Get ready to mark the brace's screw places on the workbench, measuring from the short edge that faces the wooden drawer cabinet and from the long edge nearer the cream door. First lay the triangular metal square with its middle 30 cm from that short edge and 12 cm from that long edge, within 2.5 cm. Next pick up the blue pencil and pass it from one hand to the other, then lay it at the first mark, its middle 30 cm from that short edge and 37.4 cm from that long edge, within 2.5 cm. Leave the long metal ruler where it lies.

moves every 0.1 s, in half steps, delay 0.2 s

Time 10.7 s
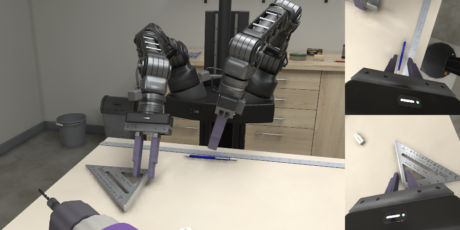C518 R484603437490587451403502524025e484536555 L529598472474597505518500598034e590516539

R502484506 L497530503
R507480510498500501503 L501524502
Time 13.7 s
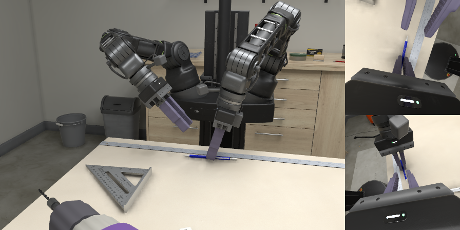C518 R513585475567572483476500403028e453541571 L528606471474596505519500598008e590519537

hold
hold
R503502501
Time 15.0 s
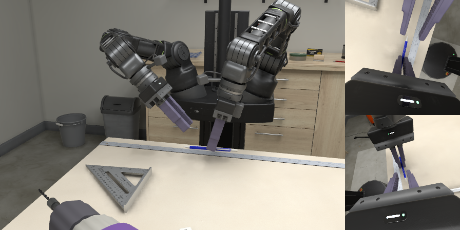C518 R513585475567572483475500403028e453541571 L528598471474596505520500598008e590517539

L502484504
L502494504500502500500
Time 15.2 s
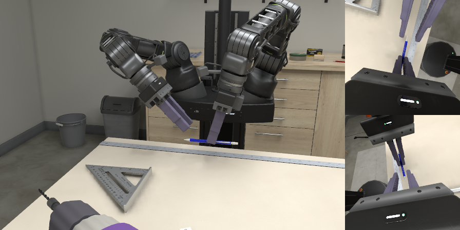C518 R513585475567572483475500403028e453541571 L528593471474597505522500598008e590516539

hold
hold
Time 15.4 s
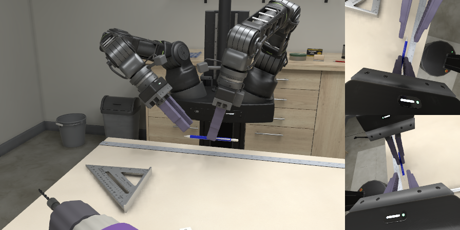C518 R513585475567572483475500403028e453541571 L528591472475597506524500597008e590516539

R510510498 L501502502
R518518497
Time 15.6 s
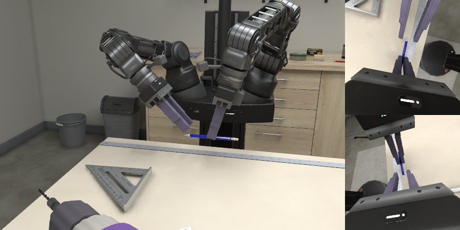C518 R513585475567572483475500403028e453541571 L528591472475597506524500597008e589516539

R522520495
R520520496
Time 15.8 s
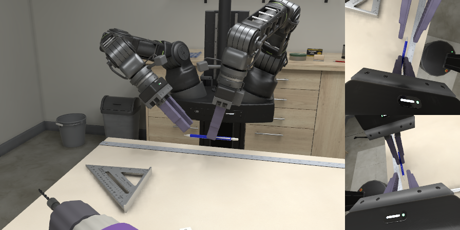C518 R514586475567572483475500403028e453541570 L528591472475597506524500597008e589516539

R514516498
R511510500
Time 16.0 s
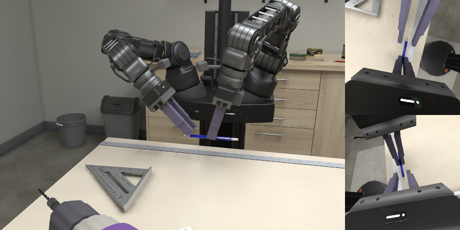C518 R516588474567572483476500403028e454542569 L528591471475597506524500597008e589516539

hold
R503502503
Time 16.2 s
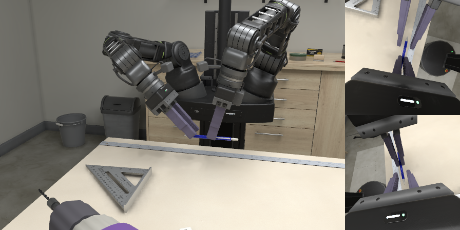C518 R518590474567572483475500403028e454543569 L528591471475597506524500597008e589516539

R502500504500500500472
hold
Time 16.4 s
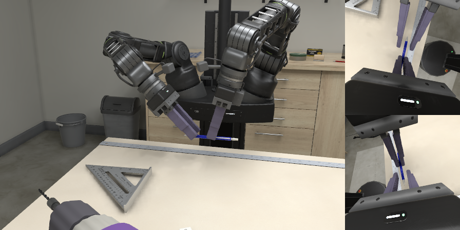C518 R518590474567572483475500403028e455543568 L528591471475597506524500597008e589516539

hold
R501502502
hold
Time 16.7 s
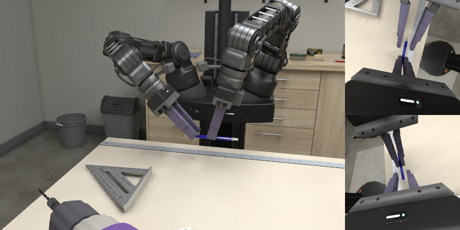C518 R518590474567572483475500403028e455543568 L528591471475597506524500597008e589516539

hold
hold
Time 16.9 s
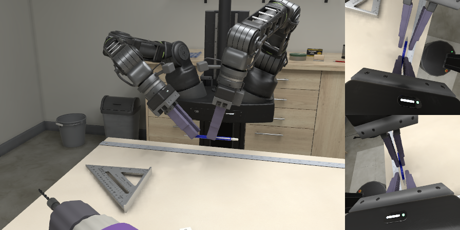C518 R518590474567572483475500403015e455543568 L528591471475597506524500597008e589516539

hold
hold
